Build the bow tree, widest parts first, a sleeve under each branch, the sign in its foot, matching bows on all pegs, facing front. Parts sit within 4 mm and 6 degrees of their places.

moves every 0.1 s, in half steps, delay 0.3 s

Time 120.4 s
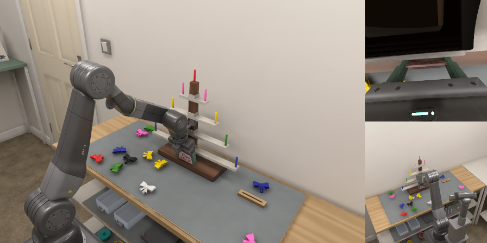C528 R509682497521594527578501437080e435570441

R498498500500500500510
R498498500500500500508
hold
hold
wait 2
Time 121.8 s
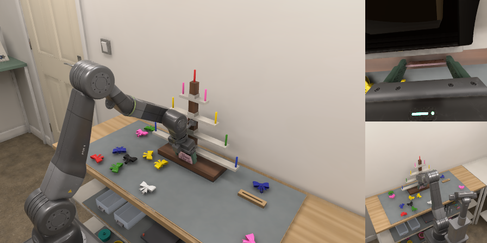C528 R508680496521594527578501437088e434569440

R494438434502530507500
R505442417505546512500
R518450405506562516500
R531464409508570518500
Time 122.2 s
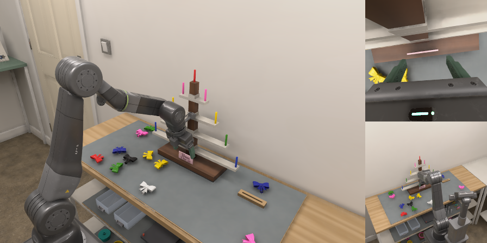C528 R506669489521594525572502431088e428565433

R543474418508574518500
R555484431508576518500
R560492441506576518500
R566500451506574518500
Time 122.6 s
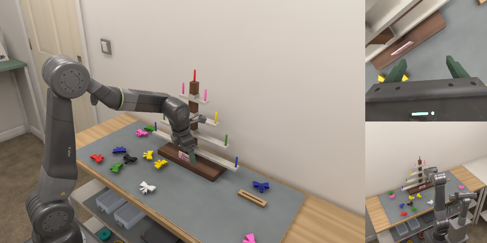C528 R511659471520596521534513407088e424562423

R572504458508574518500
R577510466508576518500
R579514475508576518500
R581518481508574517500
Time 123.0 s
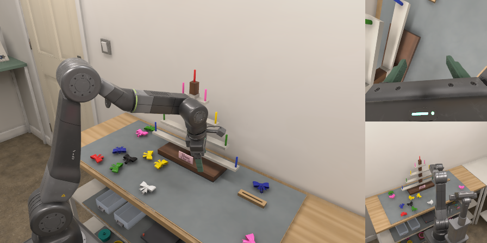C528 R527658458516597515470520407088e435565423

R586520487506574516500
R591524492506574518500
R596528497508574518500
R598534502508572517500
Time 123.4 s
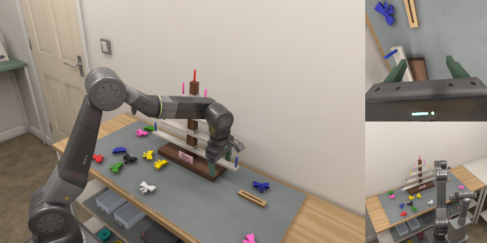C528 R545662453511599513423516438088e453574427

R599536509507568514500
R592536513505556512500
R582534517506544510500
R570532518505532505500
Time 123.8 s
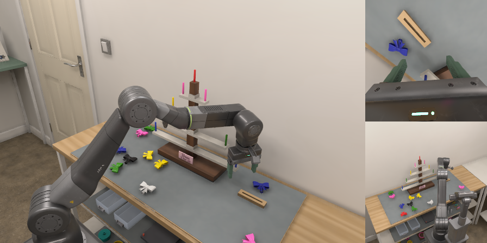C528 R563668453505599514402507481088e469586430

R556528514503522503500
R534520511502512500500
R519516507
hold
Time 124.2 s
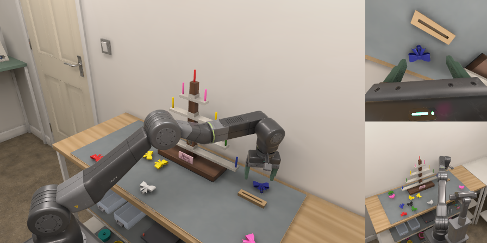C528 R580676457502599516401500511088e486607433

R500502502500500500500
hold
R498498500
hold
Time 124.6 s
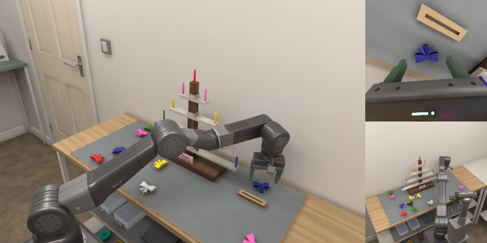C528 R584679458502599516401500514088e491617435

R498500500500500498488
R498514501
R497528505
R498540508
R499542506
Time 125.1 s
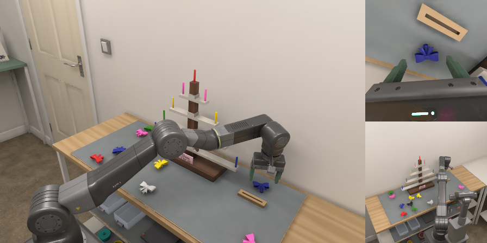C528 R584680458502599516401500515088e491617435

R499534504
R497520503
hold
hold
